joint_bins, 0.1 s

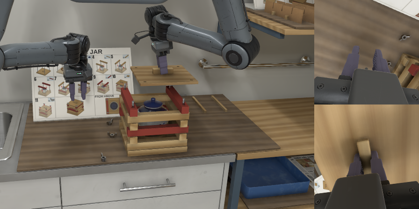R joints -3 28 -42 125 30 -113 101, 310 -187 253, 2 -17 -99, -100 -10 0, 20. L joints -13 24 -46 117 31 -86 35, 280 135 160, 17 5 -99, 26 -97 0, 30. Torso joints 772. Base. Camera -1067 40 680, 91 -14 -38, -14 -99 4

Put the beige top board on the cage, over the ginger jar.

131 128 115 130 124 127 144 0 128 128 128 128 128 128 128 81 128 128 128 128
